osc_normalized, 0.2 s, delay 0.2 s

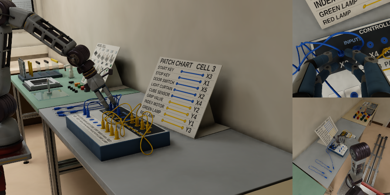R 761 -267 94, 44 -12 -89, -26 -96 1, 14, tips 18 -15 147, 18 15 146, -18 14 147, -18 -15 147. Base. Camera 219 -1824 510, 41 88 -23, 90 -43 -6

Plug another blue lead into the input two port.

[0.000, 0.000, 0.007, 0.000, 0.000, 0.000, 0.94, 0.000, 0.019, 0.000, 0.000, -0.025, 0.000, 0.000, -0.019, 0.000, 0.000, 0.019, 0.000, 0.000, 0.000, 0.000]
